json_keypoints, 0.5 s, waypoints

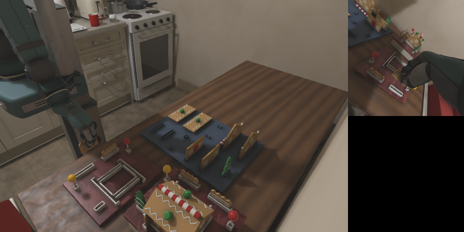R 19 421 986, 0 5 -100, -6 100 5, 1, tips 15 37 124, 23 53 125, 7 53 125. Base. Camera 183 946 1456, -57 -56 -61, -70 71 0
{"arm": {"points": [19.7, 415.3, 1106.2, 20.0, 410.9, 985.9, 18.7, 431.8, 986.9], "thumb": [15.0, 37.0, 123.7], "index": [23.5, 53.4, 125.1], "middle": [7.2, 52.6, 125.3]}, "base": [0.0, 0.0, 0.000]}

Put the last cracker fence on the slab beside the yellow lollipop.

{"arm": {"points": [19.2, 415.2, 1106.3, 19.5, 411.1, 985.9, 18.4, 431.6, 987.0], "thumb": [14.4, 46.8, 120.6], "index": [22.5, 48.5, 122.8], "middle": [5.9, 46.6, 122.5]}, "base": [61.4, -0.1, -0.002]}
